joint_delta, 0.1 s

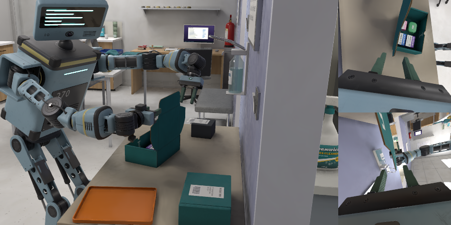R joints 94 22 -45 35 138 -86 94, 670 -149 269, 0 100 0, -100 0 1, 44. L joints 118 26 -87 45 119 -86 -70, 667 196 232, -1 -52 -85, -100 -1 2, 44. Torso joints 427. Base. Camera 1361 -1399 672, -43 86 -28, 89 45 1

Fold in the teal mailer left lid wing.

R491484501529490535512500 L473492503517488530509500 B500500500
